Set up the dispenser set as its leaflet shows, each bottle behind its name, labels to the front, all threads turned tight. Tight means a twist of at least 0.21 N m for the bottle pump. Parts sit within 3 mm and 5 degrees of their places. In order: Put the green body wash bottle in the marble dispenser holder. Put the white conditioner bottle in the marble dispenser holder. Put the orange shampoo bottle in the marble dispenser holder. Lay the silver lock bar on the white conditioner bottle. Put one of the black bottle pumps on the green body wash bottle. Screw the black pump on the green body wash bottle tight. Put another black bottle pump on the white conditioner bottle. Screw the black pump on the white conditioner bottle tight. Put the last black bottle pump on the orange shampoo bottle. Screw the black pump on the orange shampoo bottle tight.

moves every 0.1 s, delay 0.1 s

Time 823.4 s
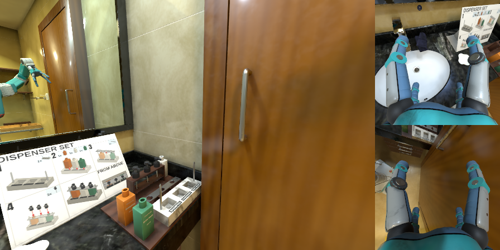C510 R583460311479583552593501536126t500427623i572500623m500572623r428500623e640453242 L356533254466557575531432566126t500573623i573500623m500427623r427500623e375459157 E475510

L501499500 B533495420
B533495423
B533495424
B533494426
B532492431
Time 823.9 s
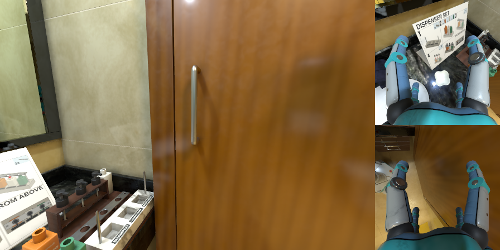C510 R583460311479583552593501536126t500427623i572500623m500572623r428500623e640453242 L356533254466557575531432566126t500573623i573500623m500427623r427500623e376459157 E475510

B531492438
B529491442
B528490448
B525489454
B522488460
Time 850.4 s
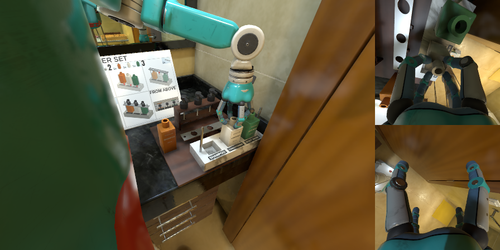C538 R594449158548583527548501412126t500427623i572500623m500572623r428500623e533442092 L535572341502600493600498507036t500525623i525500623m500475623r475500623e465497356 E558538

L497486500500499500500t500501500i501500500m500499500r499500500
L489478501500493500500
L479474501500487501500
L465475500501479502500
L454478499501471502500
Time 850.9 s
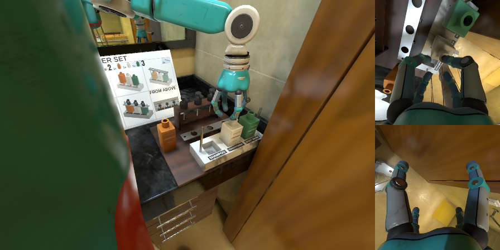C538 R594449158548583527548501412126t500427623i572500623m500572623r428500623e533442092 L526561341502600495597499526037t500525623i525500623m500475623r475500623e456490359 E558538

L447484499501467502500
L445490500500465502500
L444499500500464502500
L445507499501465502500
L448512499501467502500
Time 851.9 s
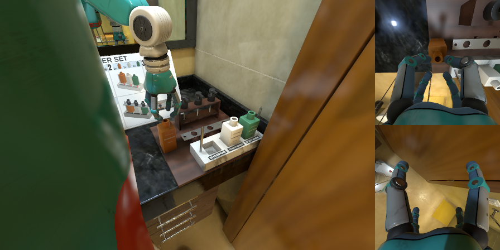C538 R594449158548583527548501412126t500427623i572500623m500572623r428500623e533442092 L481564340500600500530500596037t500525623i525500623m500474623r474500623e422470353 E558538

hold
hold
hold
hold
L500500500
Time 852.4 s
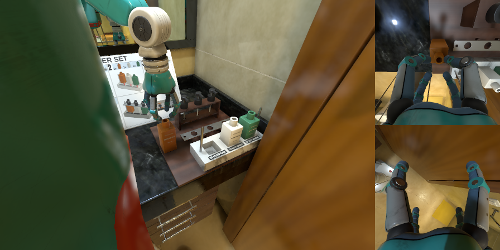C538 R594449158548583527548501412126t500427623i572500623m500572623r428500623e533442092 L481564340500600500529500596037t500525623i525500623m500474623r474500623e422470353 E558538

hold
hold
L500499500
hold
hold
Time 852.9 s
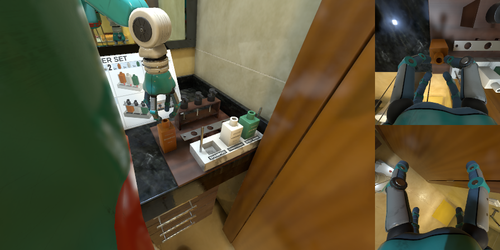C538 R594449158548583527548501412126t500427623i572500623m500572623r428500623e533442092 L481564340500600500529500596037t500525623i525500623m500474623r474500623e422471353 E558538

L501503500
L502509501500501500500
L501516501
L501519501t500496500i496500500m500504500r504500500
L501516501t500495500i495500500m500505500r505500500
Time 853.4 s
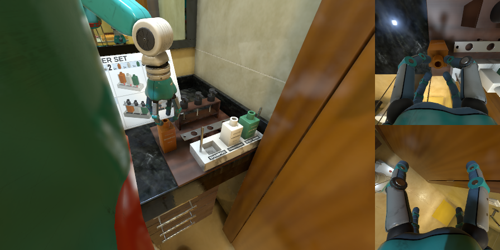C538 R594449158548583527548501412126t500427623i572500623m500572623r428500623e533442092 L481571341500600500530500595036t500525623i525500623m500475623r475500623e423476354 E558538

L501510501t500495500i495500500m500505500r505500500
L500504500t500495500i495500500m500505500r505500500
Lt500495500i495500500m500505500r505500500
Lt500495500i495500500m500505500r505500500
Lt500495500i495500500m500505500r505500500
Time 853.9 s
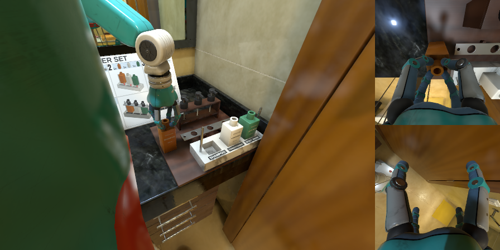C538 R594449158548583527548501412126t500427623i572500623m500572623r428500623e533442092 L482574341500600500530500595022t500517624i518500623m500482624r482500623e424479354 E558538

Lt500500499i499500500m500501500r505500500
Lt500496498i494500497m500506497r505500498
L500498500t500491496i488500494m500512494r511500494
L502493501t500487494i482500491m500517491r516500491
L505485503i482500491m500517491r516500491
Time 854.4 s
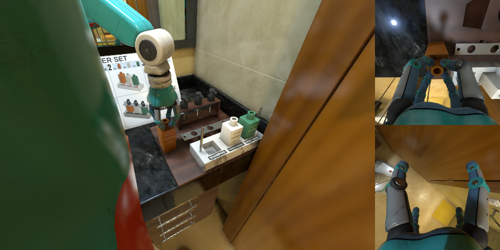C538 R594449158548583527548501412126t500427623i572500623m500572623r428500623e533442092 L482573341500600500530500595019t500515623i517500623m500483623r485500623e424478354 E558538

L514475509
L525467515
L538467516
L547472512e529508510
L552483500e538520510
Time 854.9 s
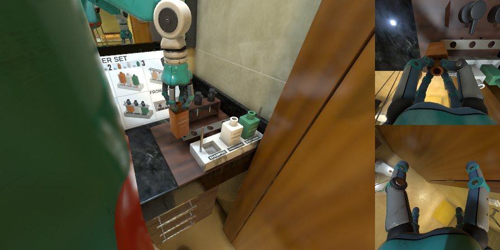C538 R594449158549583527548501412126t500427623i572500623m500572623r428500623e533442092 L498558348500600500530500595018t500515623i517500623m500483623r485500623e432476357 E558538

L552493487
L544501473
L531506464
L517507467
L507506475500500499500
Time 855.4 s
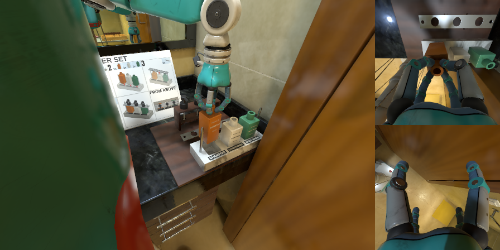C538 R594449158548583527548501412126t500427623i572500623m500572623r428500623e532442092 L517560335499600500530500595018t500515623i517500623m500484623r485500623e451491359 E558538

L502502487
hold
hold
L500500500500501500500
L500500500501503500500
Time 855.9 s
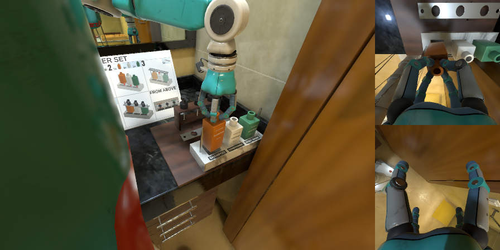C538 R594449158548583527548501412126t500427623i572500623m500572623r428500623e533442092 L518561332500600500531500595018t500515623i517500623m500484623r485500623e452492358 E558538

L500501499501505500500
L501502499501506501500
L501504500501505501500
L501506500501504500500
L500507500
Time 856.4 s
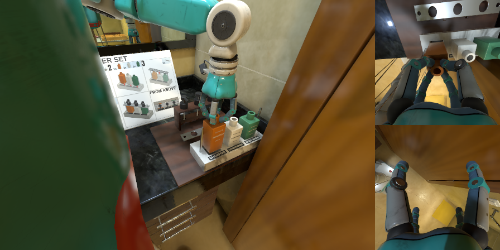C538 R594449158548583527548501412126t500427623i572500623m500572623r428500623e533442092 L519563332499600502539498592018t500515623i517500623m500484623r485500623e454494358 E558538

L499507500
L499505500
L500503500m501517491
L500501500m501517491
Lm501517491
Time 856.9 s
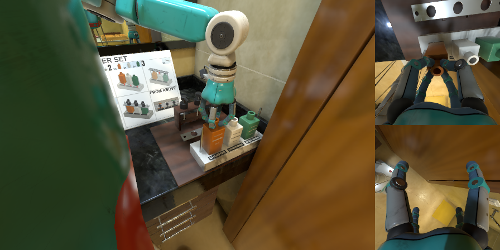C538 R594449158548583527548501412126t500427623i572500623m500572623r428500623e533442092 L519566332500600502540498592018t500515623i517500623m500484623r485500623e454495357 E558538

Lm501517491
Lm502517491
L500500499m502517491
L500504500m502517491
L499509500m502516491
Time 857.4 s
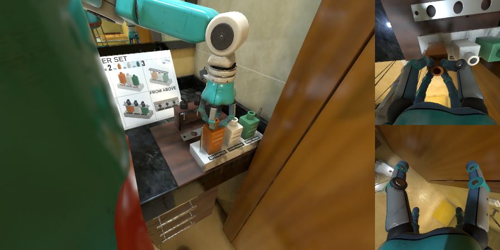C538 R594449158548583527548501412126t500427623i572500623m500572623r428500623e533442092 L519567332500600502540498592018t500515623i517500623m500484623r485500623e454496357 E558538

L499512500m502516491
L500512499m502516491
L500507500m502516492
Lm502516492
Lm502516492r514499492
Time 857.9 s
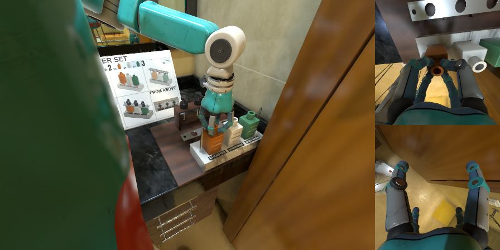C538 R594449158548583527548501412126t500427623i572500623m500572623r428500623e533442092 L519572332500600502540498592018t500515623i517500623m500484623r485500623e454498357 E558538

Lm502516492
Lt500492496i487500494m502512495r511500495
Lt500497498i495500498m501504498r504500498
Lt500501500i501500500m500499500r499500500
Lt500502500i502500500m500498500r498500500
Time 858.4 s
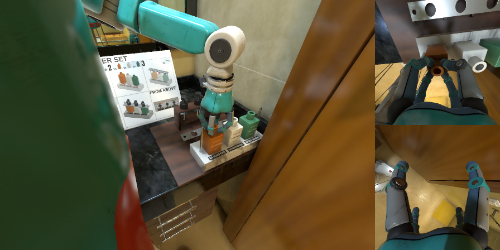C538 R594449158548583527548501412126t500427623i572500623m500572623r428500623e533442092 L519572332500600502540498592020t500516623i517500623m500483623r484500623e454498357 E558538

Lt500503500i503500500m500497500r497500500
Lt500504500i504500500m500496500r496500500
Lt500507500i506500500m500494500r494500500
Lt500505500
Lm500497500r496500500
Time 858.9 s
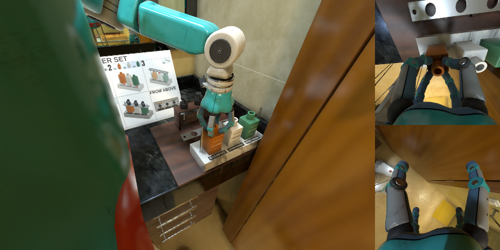C538 R594449158548583527548501412126t500427623i572500623m500572623r428500623e533442092 L519572332500600502540498592033t500523623i523500623m500477623r478500623e454498357 E558538

hold
hold
hold
L500492500
L500485501500497500500t500504500i504500500m500496500r496500500
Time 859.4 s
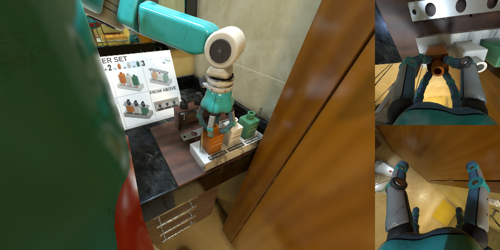C538 R594449158548583527548501412126t500427623i572500623m500572623r428500623e533442092 L519571332500600502540498592035t500524623i525500623m500476623r476500623e454498357 E558538

L501478507500488500500t500513500i512500500m500487500r487500500
L502474515500477500500t500516500i516500500m500484500r484500500
L502478524499464499500
L502487531499453498500
L503495535499447499500
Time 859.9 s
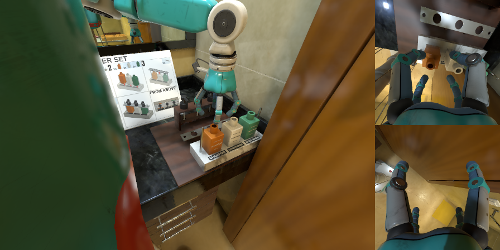C538 R594449158548583527548501412126t500427623i572500623m500572623r428500623e533442092 L520561341500600501489499599066t500540623i540500623m500460623r460500623e451493358 E558538

L504501535499447499500
L504514533499450499500
L503527530499455499500
L502539526499460499500
L502545522500466499500
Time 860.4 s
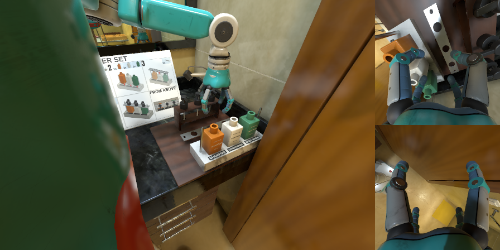C538 R594449158548583527548501412126t500427623i572500623m500572623r428500623e533442092 L521572358500600500416500555068t500541623i541500623m500459623r459500623e452500356 E558538

L502537516500475500500
L501524510500484500500
L500511505
L500503501501498499500
L500499500
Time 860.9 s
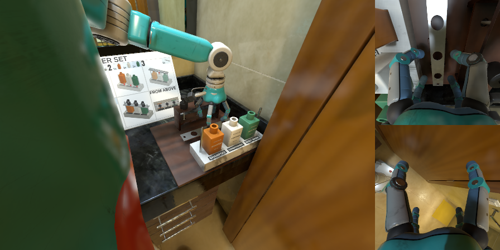C538 R594449158548583527548501412126t500427623i572500623m500572623r428500623e533442092 L522584363500600500405500531068t500541623i541500623m500459623r459500623e454506353 E558538

L499498500500500500500
hold
L500499500
L500503500
L500509500
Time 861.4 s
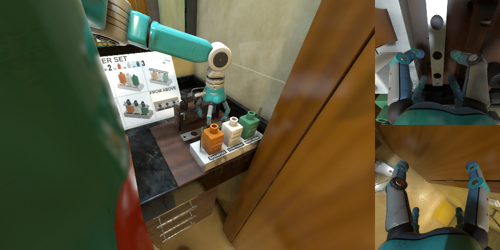C538 R594449158548583527548501412126t500427623i572500623m500572623r428500623e533442092 L522585363500600500405500531068t500541623i541500623m500459623r459500623e454507353 E558538

L500516500
L500520500
L500521500
L499520500t500496500i496500500m500504500r504500500
L499515499t500495500i495500500m500505500r505500500
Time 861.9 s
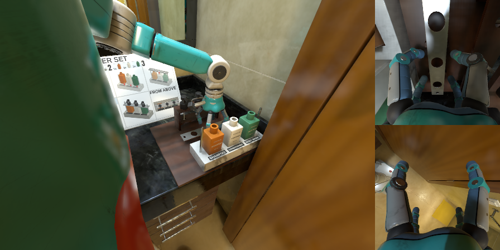C538 R594449158548583527548501412126t500427623i572500623m500572623r428500623e533442092 L522595363500600500405500531067t500540623i541500623m500460623r460500623e457512350 E558538

L499509500t500495500i495500500m500505500
L500503500t500495500i494500500m500505500r505500500
Lt500495500i494500500m500505500r505500500
Lt500495500i494500500m500505500r505500500
Lt500497499i496500499m500504499r503500499
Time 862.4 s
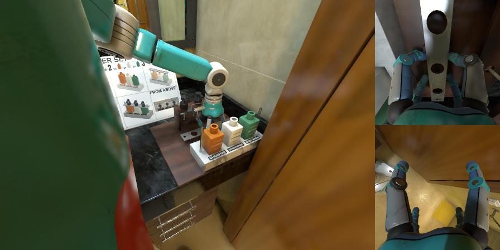C538 R594449158548583527548501412126t500427623i572500623m500572623r428500623e533442092 L522598363500600500405500531055t500534624i535500624m500465623r465500623e458513350 E558538

Lt500493498i489500497m500510498r510500498
L500499500t500489496i483500494m500516495r516500495
L500498500t500488496i482500494m500517495r517500495
L500491499
L500481498
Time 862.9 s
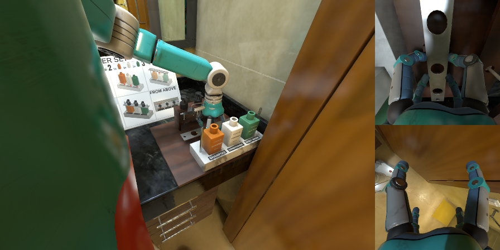C538 R594449158548583527548501412126t500427623i572500623m500572623r428500623e533442092 L522597363500600500405500531051t500532623i533500623m500467623r467500623e457513350 E558538

L502465496
L504451493e494476512
L506442490e495472513
L508441486e498474511
L511451478
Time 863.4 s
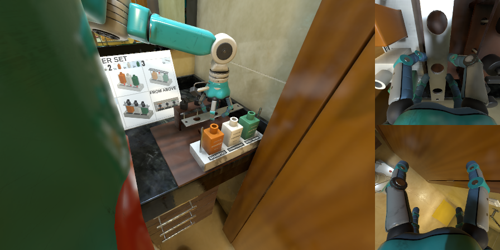C538 R594449158548583527548501412126t500427623i572500623m500572623r428500623e533442092 L525572359500600500405500531051t500532623i533500623m500467623r467500623e454501356 E558538

L515465473
L515481474
L512492480
L506498489
L502499496
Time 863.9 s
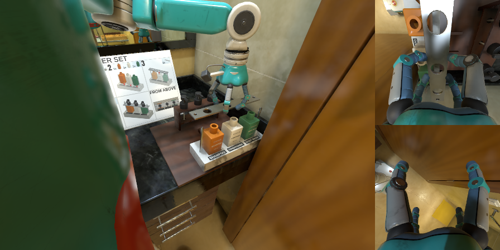C538 R594449158548583527548501412126t500427623i572500623m500572623r428500623e533442092 L531563348500600500405500531051t500532623i533500623m500467623r467500623e460500356 E558538

hold
hold
L501499497
L503499493
L506500487
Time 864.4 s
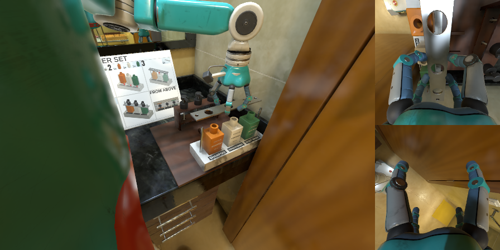C538 R594449158548583527548501412126t500427623i572500623m500572623r428500623e533442092 L532563347500600500405500531051t500532623i533500623m500467623r467500623e460500356 E558538

L508500483
L508502485501500500500
L506503489
L503505494
L500506498
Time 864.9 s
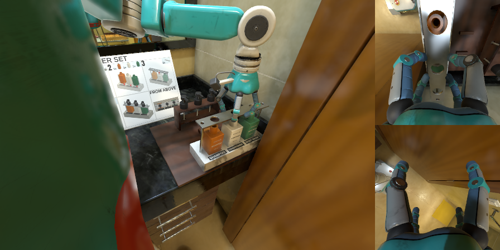C538 R594449158548583527548501412126t500427623i572500623m500572623r428500623e533442092 L535565340500600501405500531051t500532623i533500623m500467623r467500623e465503354 E558538

L499508500
L500508500
L500508500
L499508500
L499509500
